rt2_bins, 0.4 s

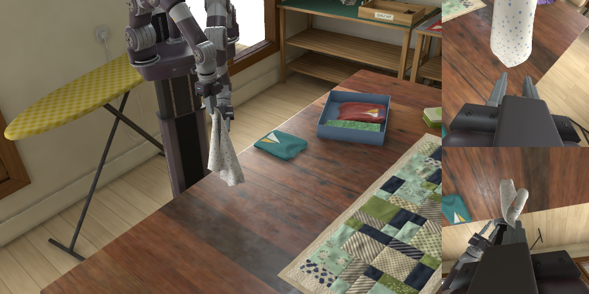R 476 -82 423, 1 1 -100, 34 -94 0, 4. L 340 6 208, 64 -42 -64, -55 -84 0, 34. Base. Camera 1784 -618 1214, -76 32 -56, 44 89 -9

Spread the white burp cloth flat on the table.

0 128 128 128 128 128 128 255 128 128 128 128 128 128 162 128 128 128
